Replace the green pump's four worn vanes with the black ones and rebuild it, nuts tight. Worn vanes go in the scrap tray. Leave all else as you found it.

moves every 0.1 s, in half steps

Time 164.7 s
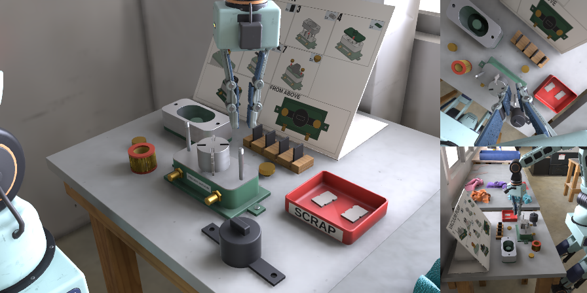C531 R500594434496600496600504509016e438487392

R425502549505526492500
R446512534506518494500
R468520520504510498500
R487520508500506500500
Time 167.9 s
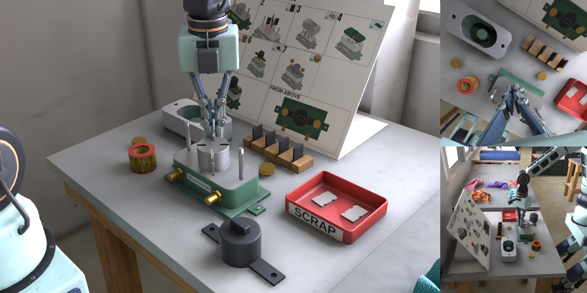C531 R489604441500600500600500497002e434486392

R501436498
R510442492499500502500
R525460483499500504500
R552482465501500510500e519506515
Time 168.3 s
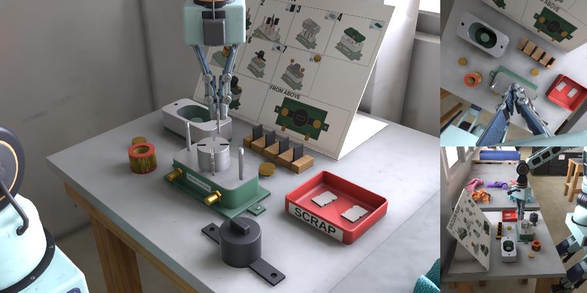C531 R492593439499600500600501497002e433484387

R575496448500500514500
R591508438499500516500
R598520431499500516500
R599544429500500514500
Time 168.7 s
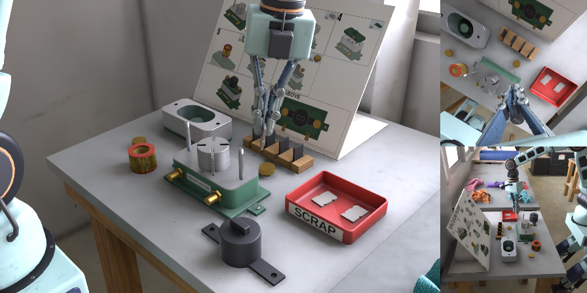C531 R510594426486599500599514497002e445490395

R597566432500500514500
R588580438501500513500
R573582447501500510500
R547568464499502504500
